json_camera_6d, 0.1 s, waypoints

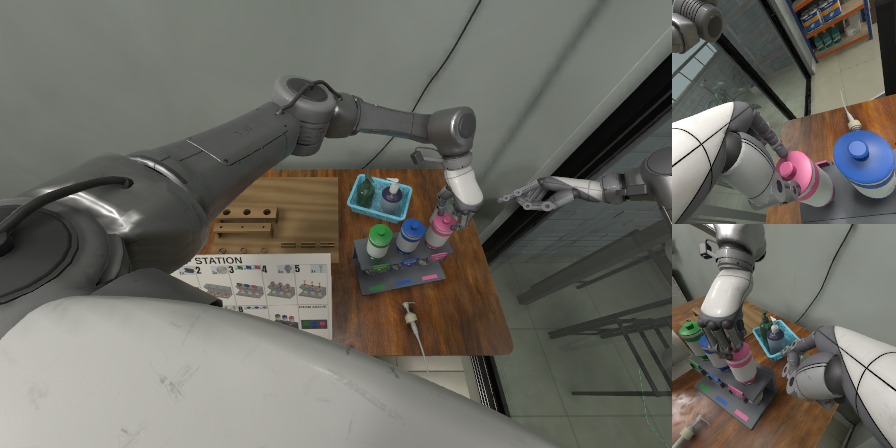R 451 -16 651, -48 70 53, -43 -71 56, 0, tips 27 85 103, 30 114 134, 5 43 70, -11 40 63. L 288 -12 697, 0 53 85, -48 -74 46, 19, tips 14 -26 134, 16 -75 135, 7 -47 80, -11 -44 71. Base. Head 22 58. Camera 847, 0 -53 -85
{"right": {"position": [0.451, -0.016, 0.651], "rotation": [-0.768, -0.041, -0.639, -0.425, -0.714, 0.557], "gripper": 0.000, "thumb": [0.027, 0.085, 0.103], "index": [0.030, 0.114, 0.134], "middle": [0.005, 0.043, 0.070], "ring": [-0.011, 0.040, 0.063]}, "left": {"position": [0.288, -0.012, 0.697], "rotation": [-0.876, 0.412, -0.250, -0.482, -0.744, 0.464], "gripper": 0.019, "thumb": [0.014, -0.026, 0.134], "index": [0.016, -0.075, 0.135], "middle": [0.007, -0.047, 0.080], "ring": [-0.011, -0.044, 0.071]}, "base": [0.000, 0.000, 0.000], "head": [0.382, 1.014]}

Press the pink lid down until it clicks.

{"right": {"position": [0.453, -0.017, 0.653], "rotation": [-0.767, -0.037, -0.641, -0.428, -0.714, 0.554], "gripper": 0.000, "thumb": [0.027, 0.086, 0.102], "index": [0.031, 0.118, 0.132], "middle": [0.006, 0.043, 0.070], "ring": [-0.011, 0.040, 0.064]}, "left": {"position": [0.287, -0.010, 0.703], "rotation": [-0.877, 0.409, -0.251, -0.480, -0.746, 0.461], "gripper": 0.004, "thumb": [0.015, -0.034, 0.132], "index": [0.017, -0.068, 0.134], "middle": [0.007, -0.047, 0.075], "ring": [-0.011, -0.044, 0.067]}, "base": [0.000, 0.000, -0.001], "head": [0.374, 1.012]}
